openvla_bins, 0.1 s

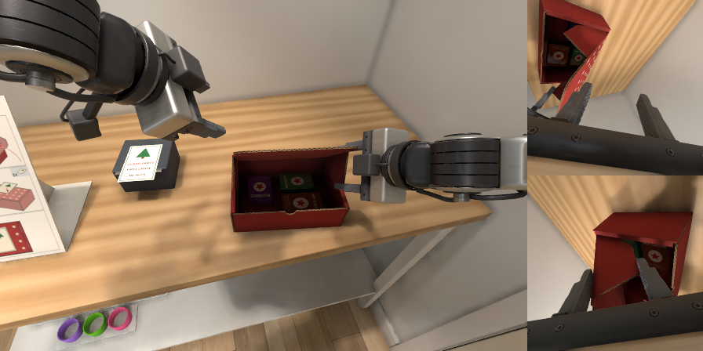R 152 -15 486, -37 -1 93, -4 100 -1, 61. L -81 -98 370, 33 2 94, -34 -93 14, 65. Base. Head -5 48. Camera 485, 0 -67 -74

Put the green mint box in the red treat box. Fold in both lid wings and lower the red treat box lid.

128 128 128 128 128 128 132 141 126 128 127 130 142 163 128 128 128 128 128
